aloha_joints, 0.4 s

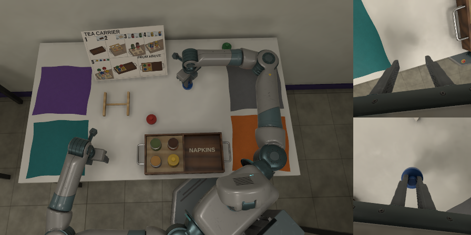R joints 92 47 -87 100 91 -94 49, 618 -281 107, 0 0 -100, 8 -100 0, 21. L joints 98 54 -87 108 97 -97 7, 569 314 158, 0 0 -100, -74 -67 0, 67. Torso joints 636. Base. Camera 170 171 1417, 24 -20 -95, -64 -77 0
[1.710, 0.944, -1.521, 1.887, 1.696, -1.696, 0.114, 0.53, 1.601, 0.820, -1.516, 1.748, 1.597, -1.640, 0.848, 0.16, 0.636, 0.000, 0.000, 0.000]

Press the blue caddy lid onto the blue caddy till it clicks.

[1.712, 0.944, -1.521, 1.886, 1.698, -1.697, 0.114, 0.53, 1.647, 0.701, -1.487, 1.931, 1.673, -1.672, 1.156, 0.00, 0.635, 0.000, 0.000, 0.000]
